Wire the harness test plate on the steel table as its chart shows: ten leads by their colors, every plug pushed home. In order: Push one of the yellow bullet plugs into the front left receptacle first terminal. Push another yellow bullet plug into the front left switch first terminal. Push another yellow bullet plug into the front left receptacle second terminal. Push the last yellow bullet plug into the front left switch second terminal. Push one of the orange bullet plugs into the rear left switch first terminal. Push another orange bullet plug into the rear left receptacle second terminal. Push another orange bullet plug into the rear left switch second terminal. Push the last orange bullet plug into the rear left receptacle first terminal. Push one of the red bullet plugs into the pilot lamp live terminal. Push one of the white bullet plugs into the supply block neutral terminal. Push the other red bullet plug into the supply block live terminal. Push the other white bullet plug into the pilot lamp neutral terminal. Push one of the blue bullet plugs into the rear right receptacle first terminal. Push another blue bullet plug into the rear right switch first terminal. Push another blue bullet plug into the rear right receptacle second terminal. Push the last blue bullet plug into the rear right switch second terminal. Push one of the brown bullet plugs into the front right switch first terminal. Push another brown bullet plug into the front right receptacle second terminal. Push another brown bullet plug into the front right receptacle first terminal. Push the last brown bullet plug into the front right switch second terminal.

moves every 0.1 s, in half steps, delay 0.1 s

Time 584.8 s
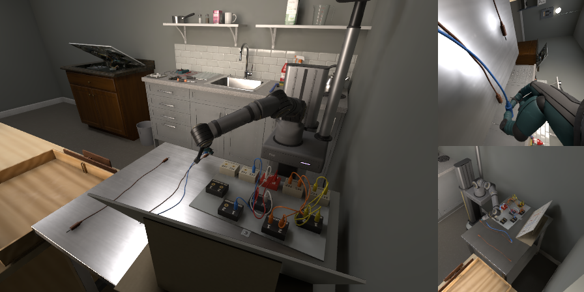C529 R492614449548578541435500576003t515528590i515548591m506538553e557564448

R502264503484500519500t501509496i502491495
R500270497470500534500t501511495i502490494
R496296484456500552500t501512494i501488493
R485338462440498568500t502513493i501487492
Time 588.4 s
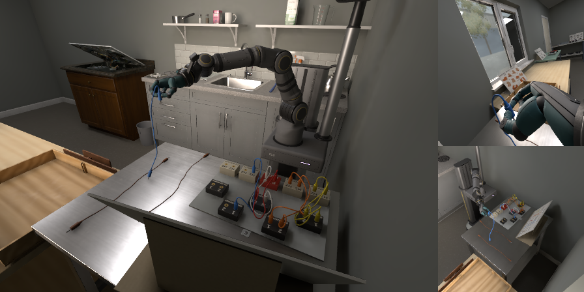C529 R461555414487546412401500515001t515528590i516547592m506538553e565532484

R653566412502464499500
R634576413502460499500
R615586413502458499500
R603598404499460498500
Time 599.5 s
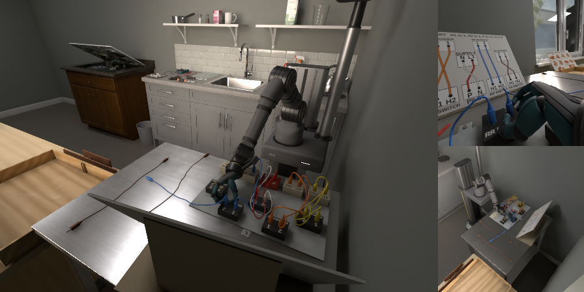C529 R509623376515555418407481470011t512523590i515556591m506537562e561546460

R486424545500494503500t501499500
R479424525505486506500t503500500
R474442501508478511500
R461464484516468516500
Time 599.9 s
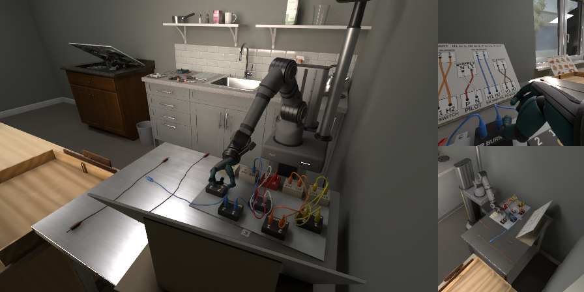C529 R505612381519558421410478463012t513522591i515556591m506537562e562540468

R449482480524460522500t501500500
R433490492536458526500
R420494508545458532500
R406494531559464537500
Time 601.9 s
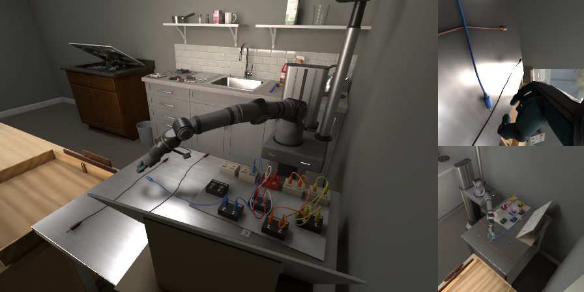C529 R434622417451579538439500421012t514522591i515556591m506537562e541578457

hold
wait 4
R503512498
R508524494
R511542492
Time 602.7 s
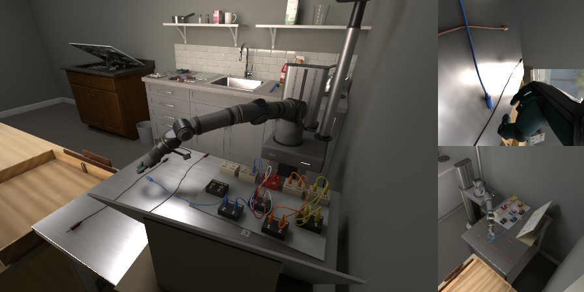C529 R435624416451579538439500421012t514522591i515556591m506537562e541578456

R511550492498498501500
R508550494
R505542496t500503500i500498500
R502528499t500505500i500495500
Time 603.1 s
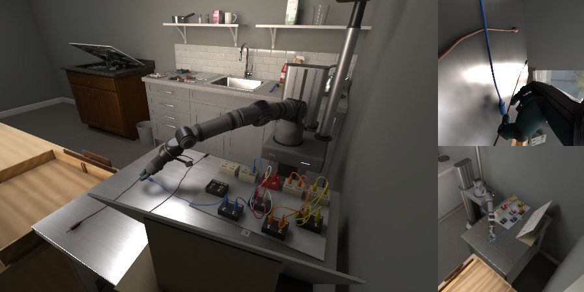C529 R436632415451579537440500420010t514524591i515555591m506537562e543580454

R500518500
R500508500i500495500
Ri501495500
Rt501501500
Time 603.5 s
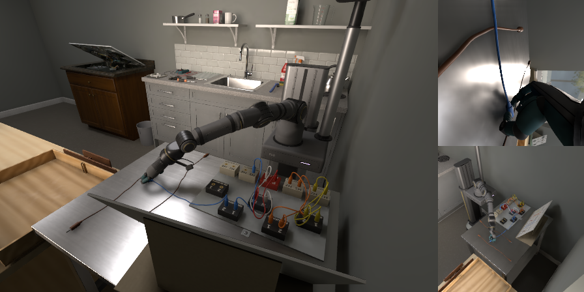C529 R436633415450579537440499420004t514527591i515550591m506537562e543581454

Rt501502500i501495500
Rt501501499i500498499
Rt501507496i501493496m500500498
Rt502512493i502489493m500500497
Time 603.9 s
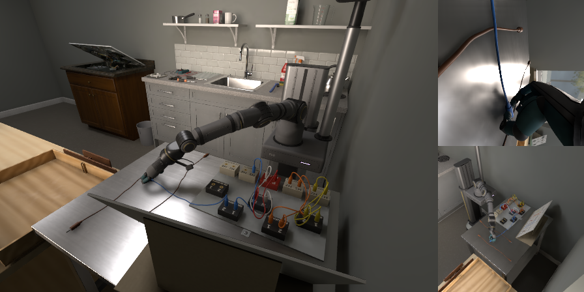C529 R436633415450579537440499420002t514528590i515548591m506537561e543581454

Rt502513493i503488492
Rt502514493i503486492m500500497
Ri502486492m500500497
hold
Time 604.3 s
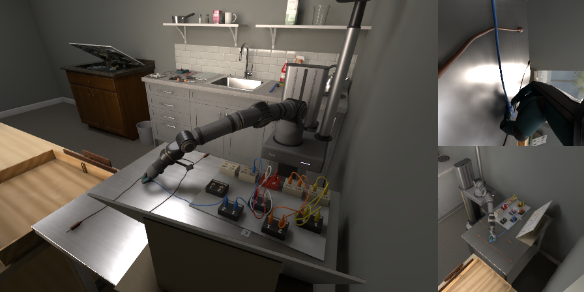C529 R436633415450579537440499420002t514528590i515548591m506537558e543581454

Rm500500497
R500494503
R500480503
R500446503m500500498
R500402500t501511495i502490494m500500498
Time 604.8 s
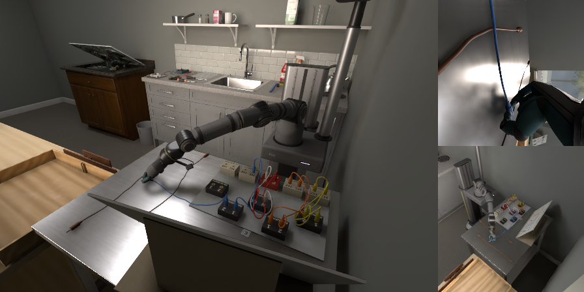C529 R436629416451579537440500420002t514528590i515548591m506537554e543579454

R504360499500500497500t501506497i501494497e507454513
R514330499499498491500m500501498e501450522
R534328503494494482500e498442528
R560348504491490470500t501507497i502493496
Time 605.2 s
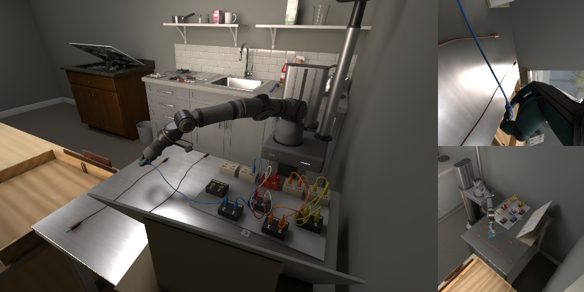C529 R439604415454582535441502419003t515528590i515548592m506538552e543571457

R590386509486486453500t501509496i502491495
R620428510480482435500t501510495i502490494
R649462511474476420500t501511494i501489493
R673484511469472406500t501513493i501488492
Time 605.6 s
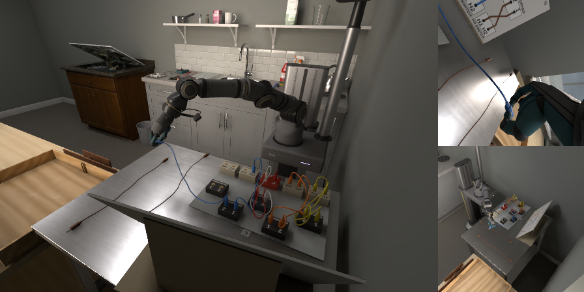C529 R458592417482596522452511413002t514529590i518547592m506538552e546558462

R690494511468468397500t502514493i500487491
R697498511467466393500
R699500512467466393500i502486491
R697502511467466393500
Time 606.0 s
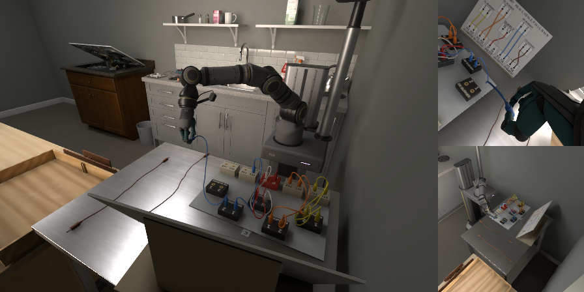C529 R491592418534594506476515404001t513529590i516547592m506538552e551548469

R689504509468468397500
R676506509470470403500
R651512507475476417500e511488505
R625522506480480431500
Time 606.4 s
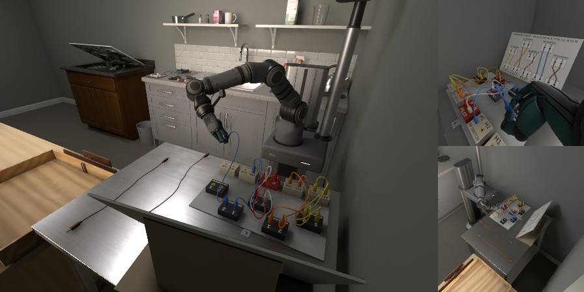C529 R517592420571570502496507400001t513529590i515547592m506538552e553543473

R593546502485484449500
R563574502491490464500
R536596501495494479500
R517608500t503510496i502490494
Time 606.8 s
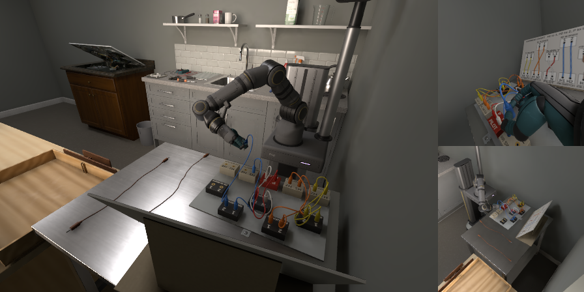C529 R530603420586551503504500400002t514529590i515547592m506538552e552545471

R507598500499498496500t503508497i502492495
R503578500t503509496i502490494
R501550502t502511495i501489493
Rt502512493i501488491
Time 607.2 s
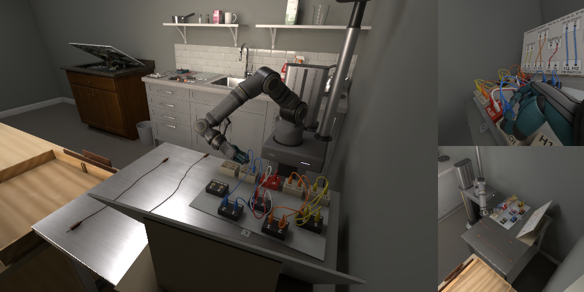C529 R530614420587549504504500400002t515528590i516547592m506538552e548551468

R500510500t502508496i501491494
Rt501505498i500494496
hold
hold
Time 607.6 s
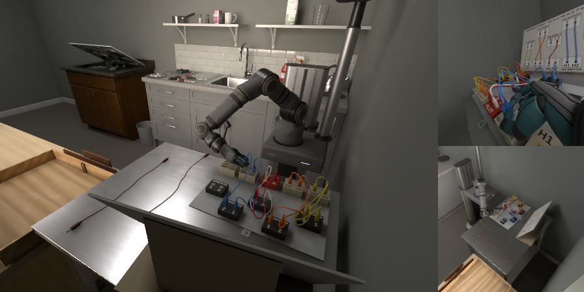C529 R530616420587550504504500400002t515528590i516547591m506538552e548551468

hold
hold
hold
hold
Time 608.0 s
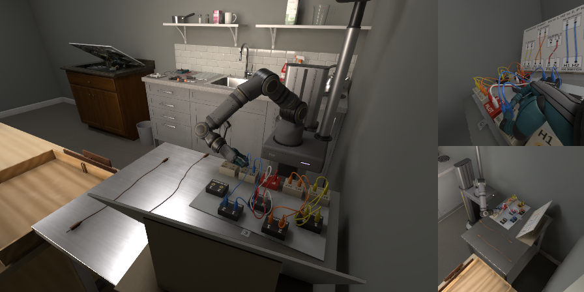C529 R530616420587550504504500400002t515528590i516547591m506538552e548551468

hold
R497506500
R495514496
R495516496
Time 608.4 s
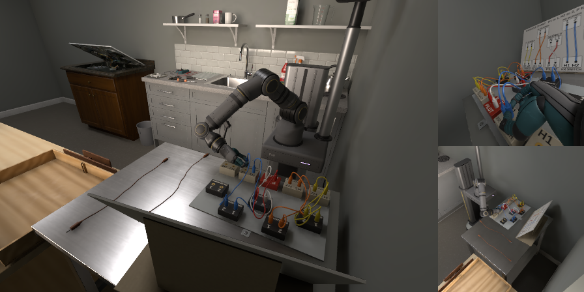C529 R530617420587550504504500400002t515528590i516547591m506538552e547552468

R496514498
R498512501
R498510501
hold
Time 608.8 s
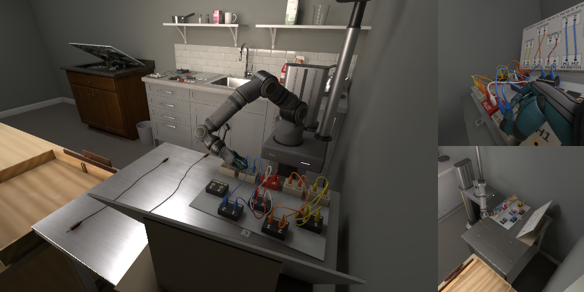C529 R530619420587550504504500400002t515528590i516547591m506538552e546553467

R500504500
hold
Rt501508496i501493496
Rt501509496i502491495
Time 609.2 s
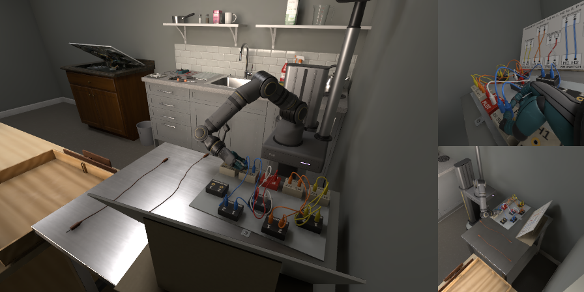C529 R530619420587550504504500400002t515528590i515547591m506538552e546554467

Rt501511495i502490494
Rt501512494i502489493
Rt500508496i499493495
Rt500506498i499494497
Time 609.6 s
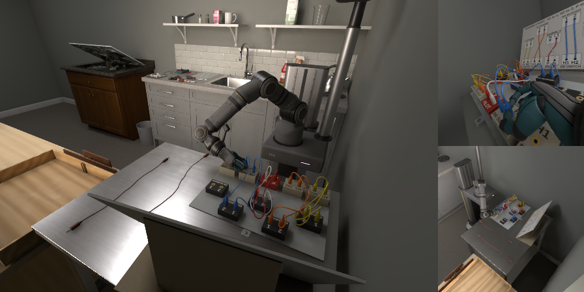C529 R530619420587550504504500400002t515528590i516547591m506538552e546554467

Rt501508497i501493496
Rt501509496i502491495
R498502501t502514492i503487491m500500501
R500504500500500503500t502517490i503485489
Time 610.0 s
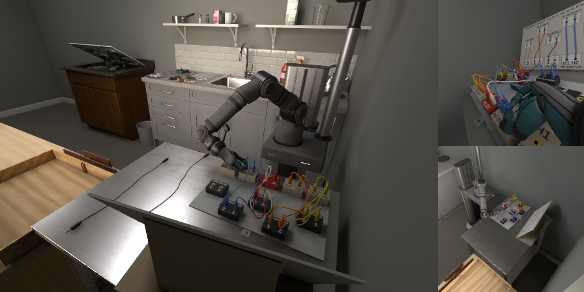C529 R530619420587550504504500400002t515528590i516548591m506538552e546554467

R500504500500500507500t501513493i502488492
R500506500499500513500
R498508501499500513500t501515492i503486491
R498508501497500510500t501517491i503484490
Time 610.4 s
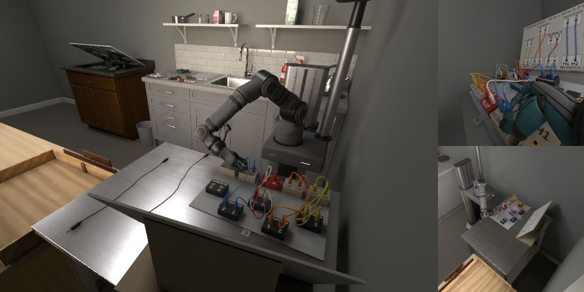C529 R530620420584554504504500400002t516528590i515548591m506538553e547552467

R498508501494500505500t502518489i504483488
R498506501491500501500
R498508501490500500500t501518489
R498508501492500499500
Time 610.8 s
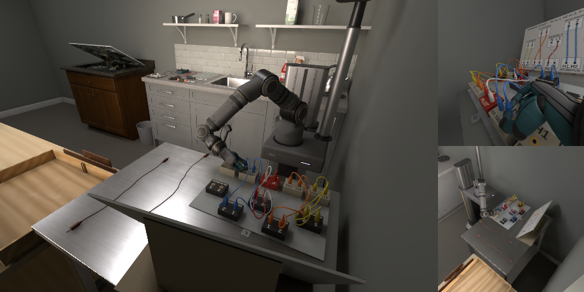C529 R530621420583556501504496400002t517528590i516547591m506538553e547552468

R498510501492500499500
R498510501492500499500
R500512500490500500500
R501512502490500500500
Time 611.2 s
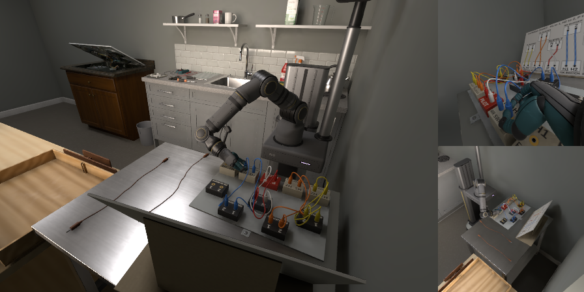C529 R530621420583556498505490401002t518528590i516547591m506538553e546553468

R501514502
R501514502493500500500
R498514501492500499500
R498514501490502500500
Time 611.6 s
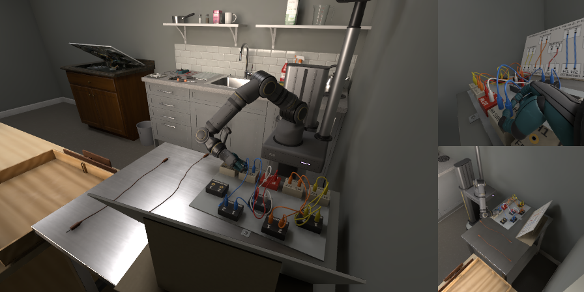C529 R530623420583555496505485401001t518529590i516547591m506538553e545554468

R498510501492502499500
R500510500493502500500
R500512500494500499500t497517490
R500514500
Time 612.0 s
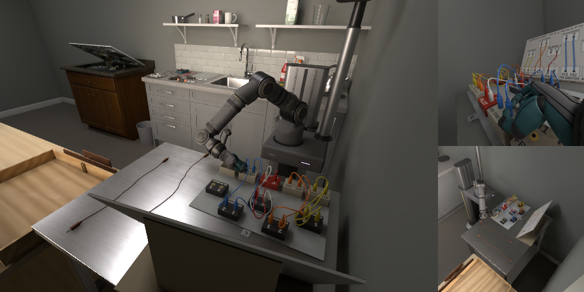C529 R530623420583555493504481402001t519529590i516547591m506538553e544555469

hold
Rt499517489
R498514501
hold
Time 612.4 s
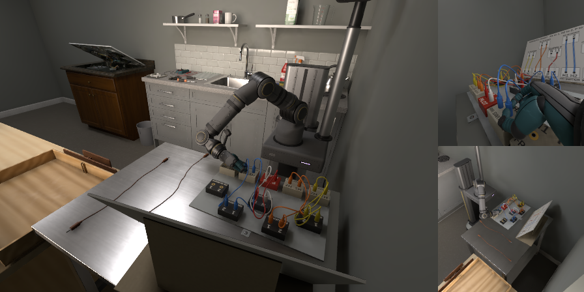C529 R530623420583555493504480402001t520529589i516547591m506538553e544555469

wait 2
R500506500t499513493i503487492
R500500500t499504498i501495498
Rt500499500i500500501
Rt500498500i500501500
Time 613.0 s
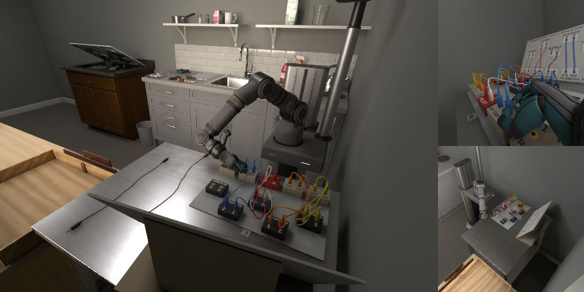C529 R529623420583555493504481402002t521529589i516548591m506538553e544555469

Rt500498500i500502500
Rt500497500i500502499
Rt498494501i499506500m500500501
Rt496495501i499507500m500499504
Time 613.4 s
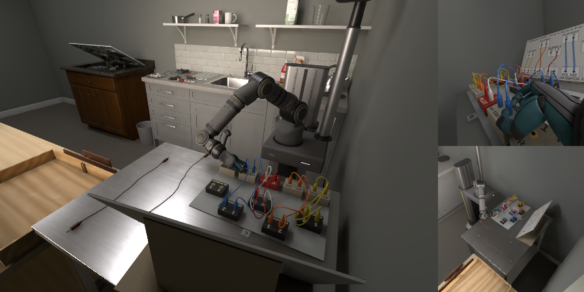C529 R530623420583555493504481402009t520524590i515553591m506538554e544555469

Rt495497501i499505500m500498506
Ri500502500m500499506
Rt497500501m500500505
Rt496500501
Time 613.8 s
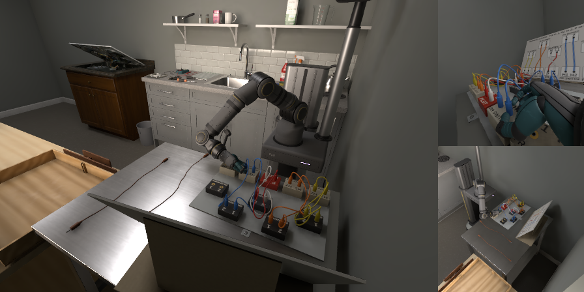C529 R530623420583555493504481402011t517522590i515556591m506536560e544555469

R490494500
R474484501t495500500m499500501
R458464503
R449440507503502500500t499500500m500500501
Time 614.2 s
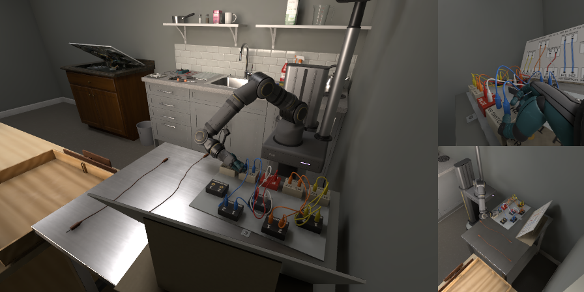C529 R525620420583555493504481402011t512523591i515556591m505537562e543555470

R451432511507508503500t501500500
R463440517515514507500t502500500
R474460521524524510500
R477476529535534514500
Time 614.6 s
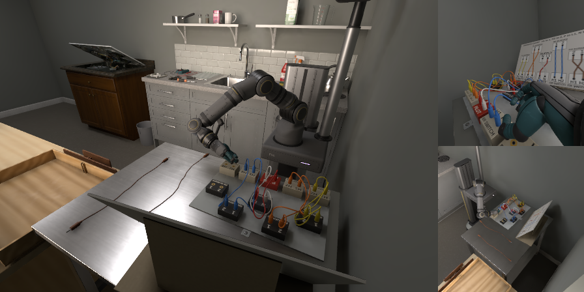C529 R520612422581558491498487401012t514522591i515556591m505537562e545551472

R477488536546544519500
R473494544556552523500e573430512
R467494551565562529500
R462494557576568534500
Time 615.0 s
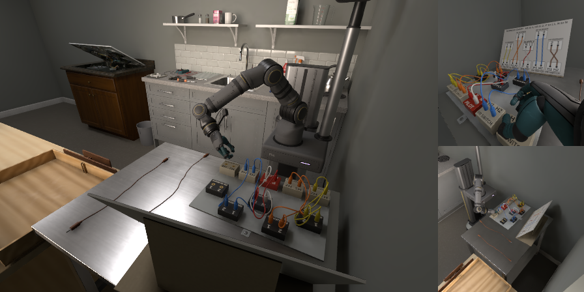C529 R514611430569572489467518407012t514522591i515556591m505537562e555541475

R457494560583576536500
R457494563586578537500
R454496563587580538500
R453496561588580540500
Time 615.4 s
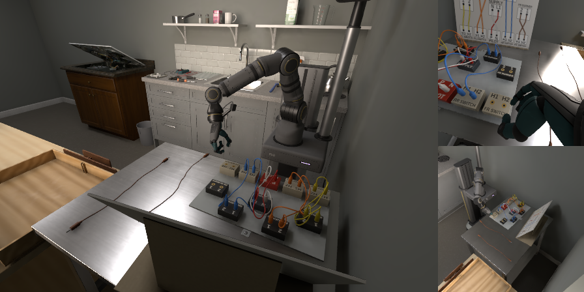C529 R507611440551586501428543446012t514522591i515556591m505537562e569532477

R452498559588580540500
R450496558588580540500
R449498556588578540500e522544400
R453498554585576540500e511566381
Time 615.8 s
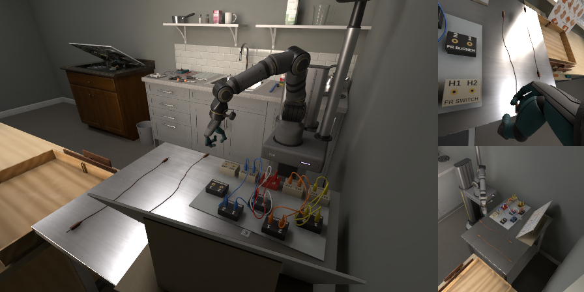C529 R500611449539590521409541496012t514522591i515556591m505537562e575533469

R456498549580570536500
R462500542569562531500
R468508538560552526500
R475522530548542519500
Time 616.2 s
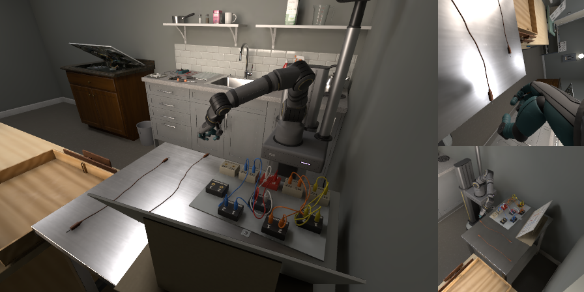C529 R493611458535583544412513545012t514522591i515556591m505537562e574546452

R482540523538530515500
R486556518525522511500
R491560511515512507500
R495552506
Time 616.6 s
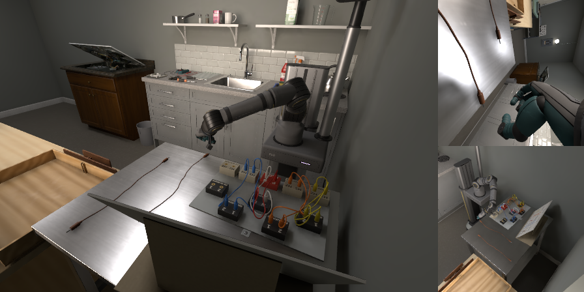C529 R491618461536578551417501556012t514522591i515556591m505537562e570557445

R498534501503502500500
R500518500
hold
hold
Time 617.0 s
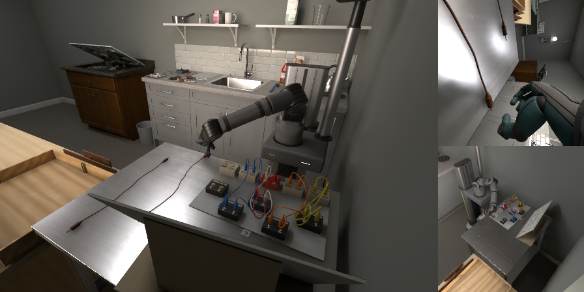C529 R491622461536578552418500557012t514522591i515556591m505537562e569560444

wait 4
R496510498
R494524495
R491542491
R491552491500502500500
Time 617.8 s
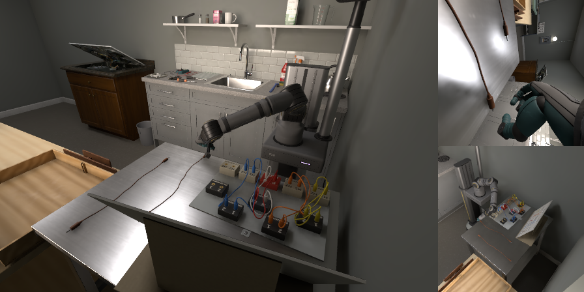C529 R490625461536578552418500557012t514522591i515556591m505537562e568562443

R493550493
R496540498t500503500i500498501
R497526500t500505500i500496501
R500516500i500495500
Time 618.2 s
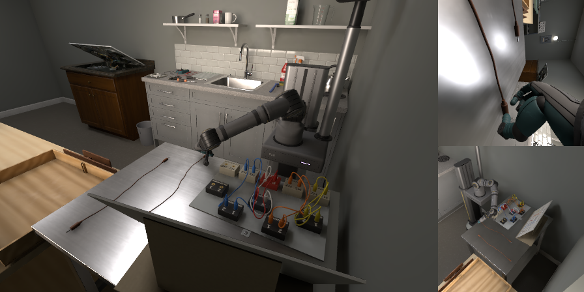C529 R489632460536578551418500558010t514524591i515555592m505537562e565566442

R500508500i500495500
R500504500i500495500
Rt501501500i501495500
Rt501502500i501495500
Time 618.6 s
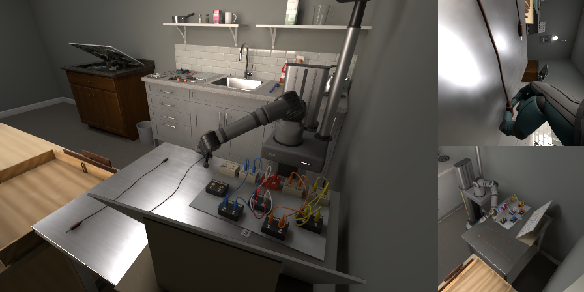C529 R489633460536578551418500558003t514527591i515550592m506537562e565566442

Rt500500499i500498499
Rt501506496i501493496m500500498
Rt502512493i503488492m500500497
Rt502513493i503487492
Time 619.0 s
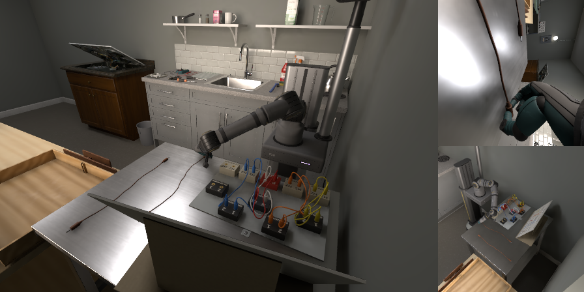C529 R489633460536578551418500558002t514528590i515549591m506537561e565566442

Rt502514493i503486492m500500497
Rm500500497
hold
Rm500500497
R502496499
R502484499
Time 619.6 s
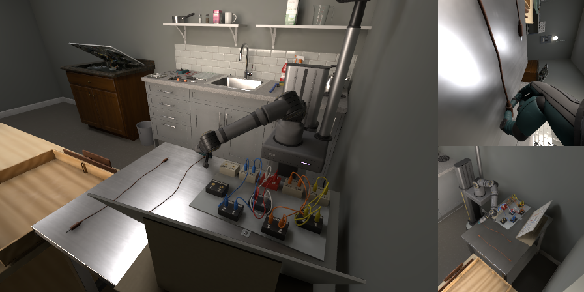C529 R489633460536578551418500558002t515528590i515548591m506537556e565566442

R500456500m500500498
R498418501t501511494i502490494m500500498
R498376501498500501500t500506497i501494497
R500338500m500501498
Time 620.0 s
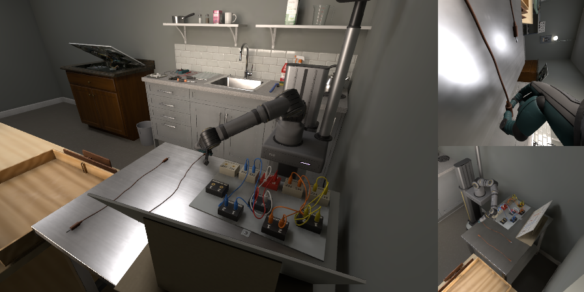C529 R489625460536578551418500558002t515528590i515548591m506537554e567561444

R500308500489498505500t501508496i502492496
R501292502479498512500t501509496i502491495
R496298495459496522500t502511495i502489494
R489322478439494532500t502512494i502488493e538412574
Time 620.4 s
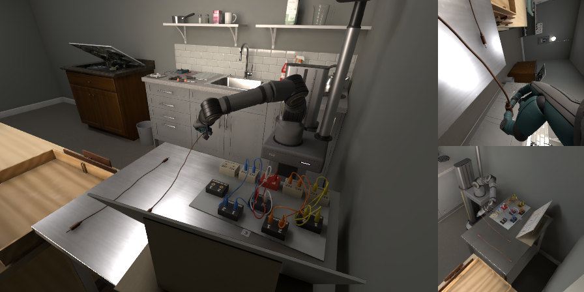C529 R489596459532583546418501557002t514528590i516548592m506538552e571547452

R475360449422490542500t502514493i502487492
R460400413406488551500t502515492i503486491
R440430373393488557500t502513493i503488492
R424446336387486559500t502514492i503486491
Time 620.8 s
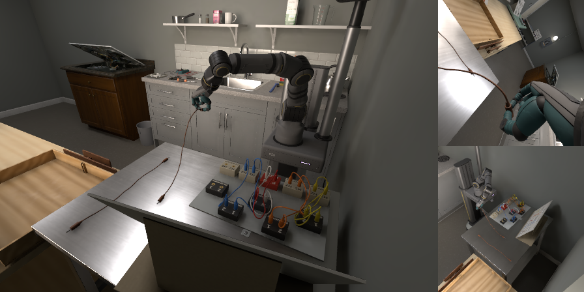C529 R483573446506600499413505550002t515528590i515548592m506538552e577536463

R415446317386486560500
R415436317387488559500
R424428340395490556500
R439428371407490549500
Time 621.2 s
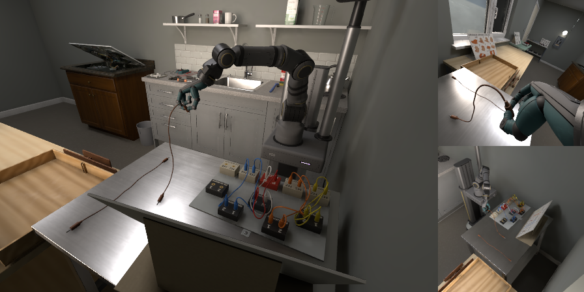C529 R471564419481583448409505541002t515528590i516547592m506538552e575535466

R456430408428492540500
R471430447448492527500
R484418477467492516500
R490400500481488508500
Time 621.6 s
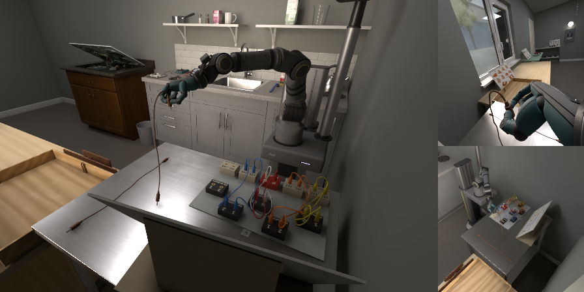C529 R463550404471551419406501534002t515528590i516547592m506538552e573535468

R491384519491484504500
R489380535497480502500t501512494i503488492
R485394555500474500500t501514493i503487491
R484414573500470500500
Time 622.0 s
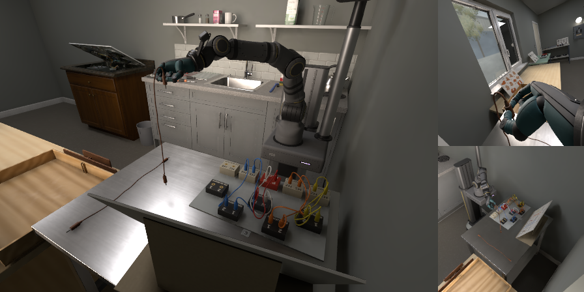C529 R462532408478547415403500525002t515528590i515547592m506538552e567535472

R483442586500466500500
R482466594498464501500
R482484599498464501500
R482494599498466501500
